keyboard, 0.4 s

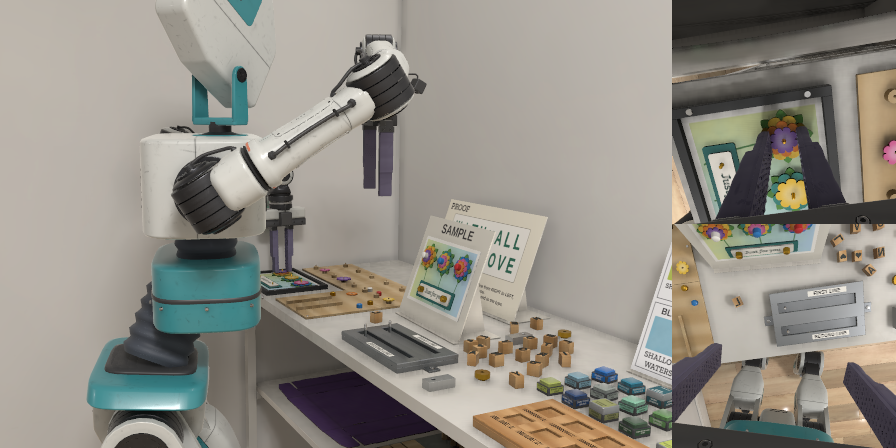R 80 144 1433, 0 100 0, 16 0 -99, 128. L -148 428 1994, 2 100 -2, 90 -1 43, 27. Base. Camera 448, 0 15 99, 100 0 0

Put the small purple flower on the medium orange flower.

L> r3 z15
